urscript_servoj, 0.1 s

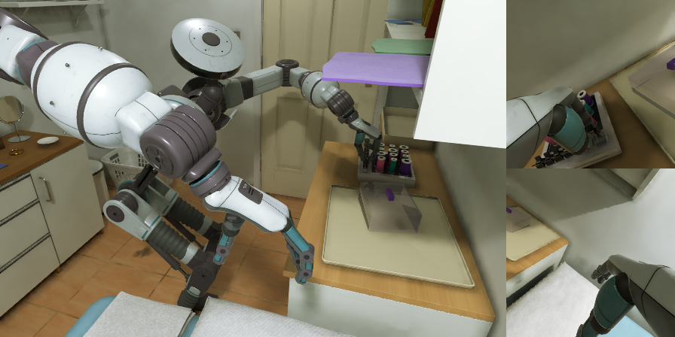R joints 66 138 -45 109 -36 40 153, 472 -684 290, 0 0 -100, 100 0 0, 119, tips 21 -14 152, 30 130 154, 6 130 155. L joints 137 60 -102 120 56 -67 71, 754 223 98, 7 -2 -100, -100 -2 -7, 0, tips 22 -45 153, 25 -72 155, 9 -56 79. Torso joints 275. Base. Camera 551 -1133 701, -18 87 -45, 98 20 0
servoj([1.1527, 2.4145, -0.7941, 1.8997, -0.6207, 0.6918, 2.6728]) # right
rq_move(0) # right
set_thumb([0.021, -0.014, 0.152]) # right
set_index([0.030, 0.130, 0.154]) # right
set_middle([0.006, 0.130, 0.155]) # right
servoj([2.3971, 1.0410, -1.7794, 2.0930, 0.9691, -1.1643, 1.2382]) # left
rq_move(255) # left
set_thumb([0.022, -0.045, 0.153]) # left
set_index([0.025, -0.072, 0.155]) # left
set_middle([0.009, -0.056, 0.079]) # left
set_torso([0.275])
set_base([0.000, 0.000, 0.0000])

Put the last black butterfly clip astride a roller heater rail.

servoj([2.3890, 1.0347, -1.7827, 2.0943, 0.9532, -1.1776, 1.2561]) # left
set_thumb([0.023, -0.055, 0.150]) # left
set_index([0.026, -0.062, 0.152]) # left
set_base([0.000, 0.000, 0.0001])
